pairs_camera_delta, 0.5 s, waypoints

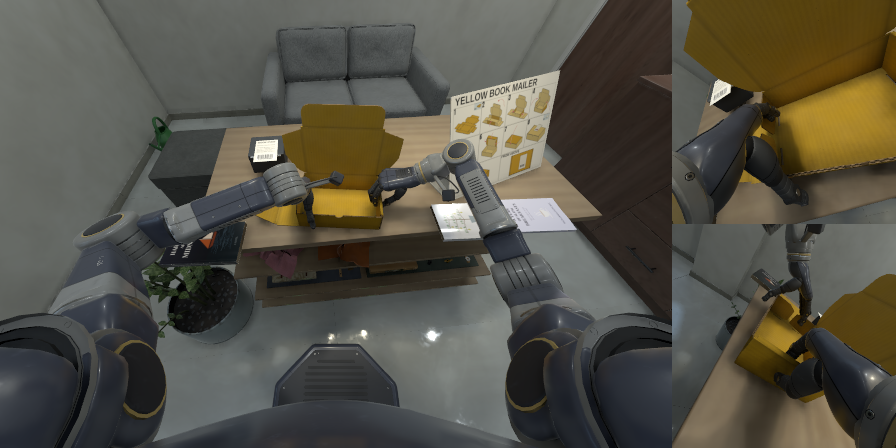R 128 -62 673, -30 54 79, -95 -22 -22, 4, tips 15 35 123, 18 54 124, 8 55 123, -10 43 56, -22 42 51. L -76 -50 662, 13 57 81, 18 79 -58, 96, tips 15 23 117, 21 -116 118, 5 -116 119, -13 -119 115, -28 -114 95. Base. Head 0 54. Camera 552, 0 -58 -81

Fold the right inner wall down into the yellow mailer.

R: position x=-3 y=+14 z=+19 rotation rx=-1.3 ry=+11.5 rz=-8.0 grip=-4 thumb thumb_x=+4 thumb_y=+34 thumb_z=-17 index index_x=+2 index_y=-14 index_z=-6 middle middle_x=-2 middle_y=-12 middle_z=-6 ring ring_x=+0 ring_y=+0 ring_z=+1 little little_x=+1 little_y=-1 little_z=+1 | L: position x=+0 y=+0 z=+1 rotation rx=-0.1 ry=+0.1 rz=-0.4 thumb thumb_x=+0 thumb_y=-1 thumb_z=+0 index index_x=+0 index_y=+0 index_z=+0 middle middle_x=-8 middle_y=-7 middle_z=-3 ring ring_x=+7 ring_y=+11 ring_z=+3 little little_x=+0 little_y=+0 little_z=+0 | base forward=+0 left=+0 turn_left=+0.0
